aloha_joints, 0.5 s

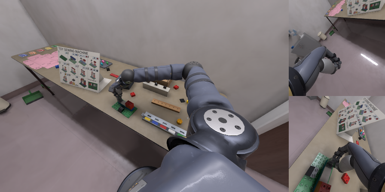R joints 78 58 -87 109 55 -57 48, 570 -230 74, 1 1 -100, 98 20 2, 10, tips 15 33 124, 24 58 125, 6 58 125, -10 42 56, -22 42 51. L joints 136 93 -106 132 85 -85 40, 397 359 266, 0 0 -100, -100 0 0, 0, tips 15 -41 124, 23 -50 125, 6 -49 125, -10 -41 60, -22 -40 55. Torso joints 574. Base. Head -42 46. Camera 110 -54 547, 52 -47 -72, -67 -74 0
[2.371, 1.622, -1.846, 2.308, 1.482, -1.485, 0.692, 0.00, 0.015, -0.041, 0.124, 0.023, -0.050, 0.125, 0.006, -0.049, 0.125, -0.010, -0.041, 0.060, -0.022, -0.040, 0.055, 1.367, 1.014, -1.524, 1.896, 0.955, -0.992, 0.844, 0.11, 0.015, 0.033, 0.124, 0.024, 0.058, 0.125, 0.006, 0.058, 0.125, -0.010, 0.042, 0.056, -0.022, 0.042, 0.051, 0.574, 0.000, 0.000, 0.000, -0.734, 0.800]

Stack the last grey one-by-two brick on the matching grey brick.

[2.369, 1.617, -1.848, 2.305, 1.481, -1.483, 0.693, 0.00, 0.015, -0.043, 0.123, 0.023, -0.049, 0.125, 0.006, -0.048, 0.124, -0.010, -0.041, 0.059, -0.021, -0.040, 0.054, 1.347, 1.008, -1.530, 1.884, 0.935, -0.974, 0.850, 0.00, 0.017, 0.053, 0.117, 0.022, 0.047, 0.122, 0.005, 0.049, 0.121, -0.011, 0.043, 0.056, -0.022, 0.042, 0.051, 0.574, 0.000, 0.000, 0.000, -0.734, 0.800]
